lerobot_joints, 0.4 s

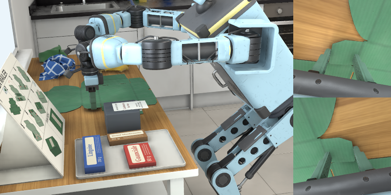R joints 133 39 -102 79 101 -80 39, 623 -250 25, 1 8 -100, 0 -100 -8, 52. L joints 130 17 -97 70 98 -82 53, 623 77 24, 0 -7 -100, 1 -100 7, 52. Torso joints 258. Base. Camera 668 1635 570, -15 -93 -33, -98 18 -5
{"right_j1.pos": 133.3, "right_j2.pos": 38.7, "right_j3.pos": -102.3, "right_j4.pos": 78.7, "right_j5.pos": 100.6, "right_j6.pos": -80.2, "right_j7.pos": 38.8, "right_grip.pos": 47, "left_j1.pos": 129.8, "left_j2.pos": 16.8, "left_j3.pos": -96.9, "left_j4.pos": 70.4, "left_j5.pos": 97.9, "left_j6.pos": -82.3, "left_j7.pos": 53.3, "left_grip.pos": 47, "t1.pos": 257.7, "forward.pos": 0.0, "left.pos": 0.0, "turn_left.pos": 0.0}

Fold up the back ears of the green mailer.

{"right_j1.pos": 133.6, "right_j2.pos": 39.5, "right_j3.pos": -100.0, "right_j4.pos": 78.1, "right_j5.pos": 102.8, "right_j6.pos": -81.4, "right_j7.pos": 37.1, "right_grip.pos": 46, "left_j1.pos": 130.5, "left_j2.pos": 18.6, "left_j3.pos": -95.0, "left_j4.pos": 71.7, "left_j5.pos": 99.5, "left_j6.pos": -81.9, "left_j7.pos": 52.7, "left_grip.pos": 46, "t1.pos": 258.0, "forward.pos": 0.0, "left.pos": 0.0, "turn_left.pos": 0.0}
